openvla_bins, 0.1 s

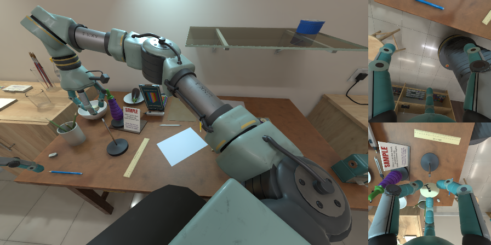R -330 -54 499, 0 73 69, -56 57 -60, 37, tips 0 -24 146, 21 13 146, -26 15 147. L -450 159 323, 0 73 68, 75 -45 48, 142, tips 0 82 147, 71 -41 147, -71 -41 147. Base. Head -41 43. Camera 549, 0 -73 -68

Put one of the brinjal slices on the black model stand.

128 132 132 128 128 128 39 128 128 128 128 128 128 128 128 128 128 128 128 128 128 128 255 128 128 128 128 128 128 128 128 128 128 128 128 128 128
